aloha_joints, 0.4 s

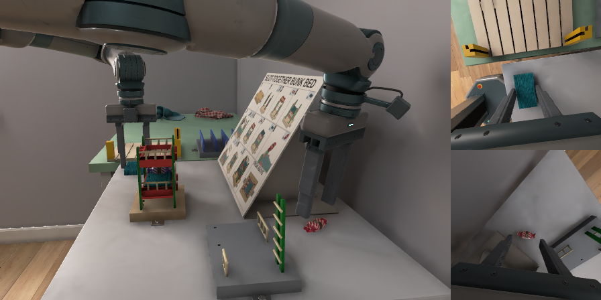R joints 84 14 -93 48 -82 83 86, 762 -115 850, -10 14 -98, -80 -60 0, 72. L joints 78 64 -101 137 71 -80 -15, 400 303 821, 0 0 -100, 100 0 0, 53. Torso joints 686. Base. Camera 527 -668 1085, 13 96 -23, 99 -13 0
[1.370, 1.121, -1.755, 2.387, 1.240, -1.389, -0.261, 0.41, 1.458, 0.250, -1.619, 0.845, -1.428, 1.445, 1.507, 0.56, 0.686, 0.000, 0.000, 0.000]

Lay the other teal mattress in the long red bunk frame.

[1.386, 1.124, -1.746, 2.396, 1.260, -1.403, -0.261, 0.37, 1.458, 0.250, -1.619, 0.846, -1.428, 1.445, 1.507, 0.56, 0.686, 0.000, 0.000, 0.000]
